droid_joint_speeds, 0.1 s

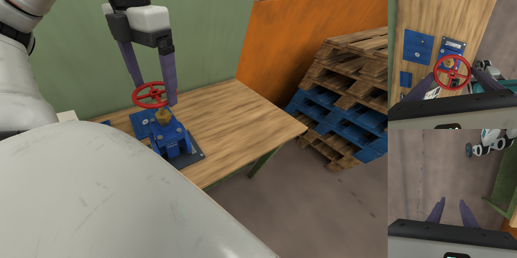R joints -8 125 1 71 126 -93 9, 382 -588 1128, 0 0 -100, 40 92 0, 45. L joints 144 74 -105 122 124 -113 -124, 292 323 1134, 0 0 -100, 4 -100 0, 119. Torso joints 359. Base. Head 40 49. Camera 130 50 1325, 50 43 -75, 64 -76 0

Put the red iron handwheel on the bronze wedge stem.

[0.01, -0.01, -0.01, 0.00, 0.00, 0.00, -0.01, 0.65, -0.16, 0.07, -0.06, -0.09, -0.25, 0.05, -0.22, 0.13, 0.000, 0.000, 0.000, 0.00, 0.00, 0.00]
